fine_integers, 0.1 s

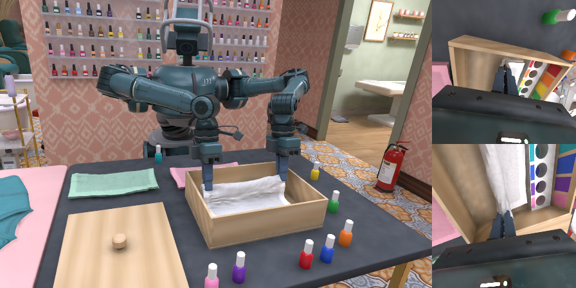R 595 -83 78, 22 0 -98, 98 0 22, 4. L 599 144 79, 21 0 -98, 98 0 21, 4. Base. Camera 1228 -307 457, -87 33 -36, 33 94 6
59527,-8268,7785,21047,21043,2302,392,59898,14401,7921,21109,21152,2206,379,0,0,0

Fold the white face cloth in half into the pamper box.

58456,-8302,6393,21255,21254,1893,91,58901,14419,6528,21231,21285,1877,98,-1,1,1
